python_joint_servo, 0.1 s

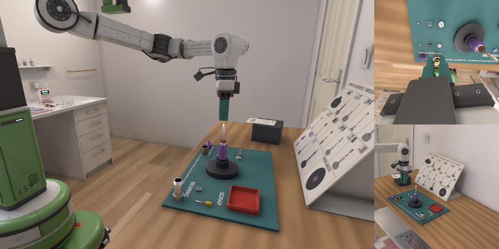R joints -56 74 86 79 -74 -90 -37, 855 118 153, 0 0 -100, 24 -97 0, 13. Torso joints 481. Base. Camera 965 -584 340, -31 90 -29, 95 32 0
arm.servo_j([-0.970, 1.298, 1.507, 1.385, -1.293, -1.579, -0.645])
arm.gripper.move(0.013)
torso.move(0.481)
base.move(0.000, 0.000, 0.000)

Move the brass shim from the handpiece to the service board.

arm.servo_j([-1.026, 1.265, 1.550, 1.337, -1.271, -1.518, -0.494])
arm.gripper.move(0.011)
